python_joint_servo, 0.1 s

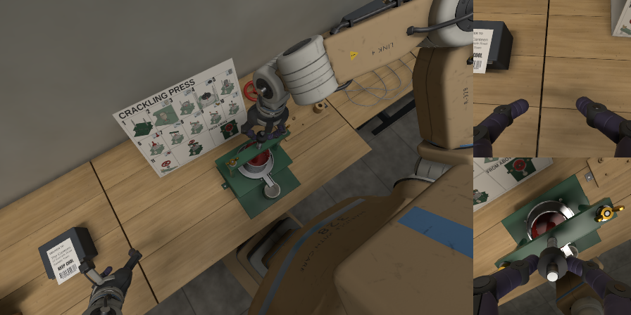R joints 136 10 -116 100 -64 40 -48, 368 -125 303, 0 0 -100, -68 -73 0, 26, tips 0 -21 146, 0 21 146. L joints 124 71 -122 134 -65 -18 -125, 394 371 200, 50 -4 -87, -7 -100 0, 52, tips 0 35 146, 0 -34 147. Torso joints 512. Base. Camera 232 109 855, 24 -24 -94, -69 -73 1
right.servo_j([2.366, 0.172, -2.032, 1.751, -1.121, 0.698, -0.835])
right.gripper.move(0.026)
right.move_thumb(0.000, -0.021, 0.146)
right.move_index(0.000, 0.021, 0.146)
left.servo_j([2.162, 1.232, -2.137, 2.334, -1.135, -0.319, -2.189])
left.gripper.move(0.052)
left.move_thumb(0.000, 0.035, 0.146)
left.move_index(0.000, -0.034, 0.147)
torso.move(0.512)
base.move(0.000, 0.000, 0.000)

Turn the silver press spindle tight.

right.servo_j([2.322, 0.179, -1.966, 1.736, -1.209, 0.668, -0.320])
right.gripper.move(0.011)
right.move_thumb(0.000, -0.006, 0.140)
right.move_index(0.000, 0.000, 0.138)
left.servo_j([2.161, 1.232, -2.138, 2.334, -1.134, -0.320, -2.189])
left.gripper.move(0.053)
left.move_index(0.000, -0.035, 0.147)
